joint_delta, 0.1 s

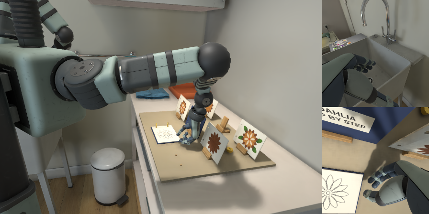R joints 119 58 39 99 61 -26 31, 417 -310 49, -16 76 -63, 1 -64 -77, 13, tips 13 27 104, 19 53 106, 5 52 105, -8 34 55. L joints 166 12 16 144 71 -14 124, 349 396 264, 53 35 -77, 55 -83 0, 81, tips 13 10 103, 18 -89 104, 3 -89 105, -11 -90 102. Torso joints 704. Base. Camera -233 -599 472, 79 48 -38, 53 -85 4

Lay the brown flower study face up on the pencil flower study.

R505501499501504498499501t500500500i500500500m500500500r500500500 B500500500
